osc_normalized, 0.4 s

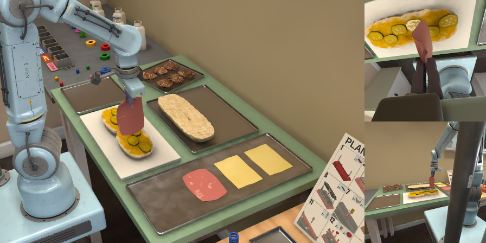R 360 74 1072, 0 11 -99, -1 -99 -11, 4. Base. Camera -65 -1098 1787, 38 75 -55, 88 -48 -4

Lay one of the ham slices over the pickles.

[0.023, 0.324, -0.232, 0.042, -0.005, -0.003, 0.82, 0.000, 0.000, 0.000]
